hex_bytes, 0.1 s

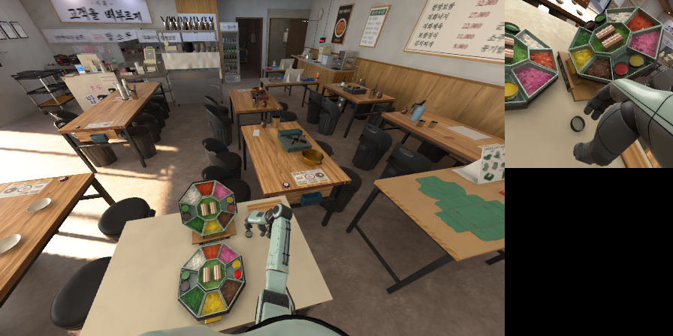R 19 861 488, 0 100 -1, -84 0 54, 57, tips 19 18 148, 31 95 150, 9 95 150, -13 48 80. Base. Head 38 40. Camera 1764, 0 64 77, 100 0 0

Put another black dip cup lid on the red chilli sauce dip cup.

6DD7AD81B7FC8068C97FC800800800800800800800800800800800800800800800800800
